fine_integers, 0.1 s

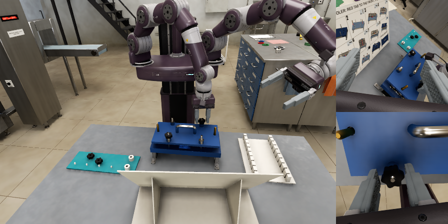R 329 126 150, 1 0 -100, 6 -100 0, 39. L 513 329 372, 27 -88 -40, -87 -40 29, 94. Base. Camera 1075 39 651, -85 -8 -52, -7 100 -4
32933,12556,14978,-31360,-973,-132,3928,51257,32922,37229,18885,-9770,9688,9353,0,0,0

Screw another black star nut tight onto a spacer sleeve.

32890,12648,14993,-31370,-973,-117,28,51229,32915,37243,18887,-9770,9687,9353,1,-2,0
